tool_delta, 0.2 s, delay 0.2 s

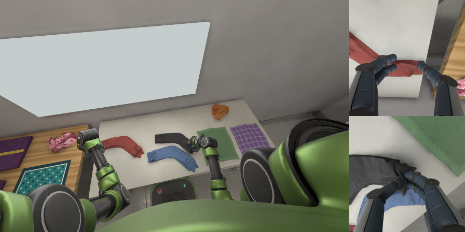R 146 895 290, 0 100 0, 77 0 -64, 0, tips 0 -11 145, 12 2 147, -12 3 146. L -523 818 245, 0 100 0, -99 0 -15, 42, tips 0 30 145, 12 -29 147, -12 -29 147. Base. Head -11 57. Camera 1750, 0 84 54, 100 0 0

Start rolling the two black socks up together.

R504478490494499500500t500525486i500479488m500482490 L500500500500500500501t500500500i500500500m500500500 B500500500
